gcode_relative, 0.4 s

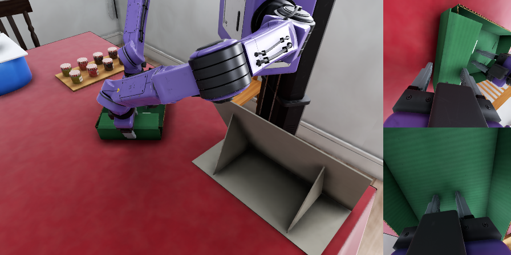R 458 -44 15, 0 0 -100, 98 -18 0, 40. L 480 133 68, -8 -48 -87, -16 -86 49, 71. Base. Camera 410 842 649, -13 -74 -66, -98 18 0

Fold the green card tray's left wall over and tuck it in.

T1 G91 G1 X0.0 Y0.0 Z0.0 A0.0 B0.0 C0.0 S40.0
T2 G91 G1 X-2.6 Y-11.9 Z-3.5 A2.5 B-0.5 C0.1 S51.6
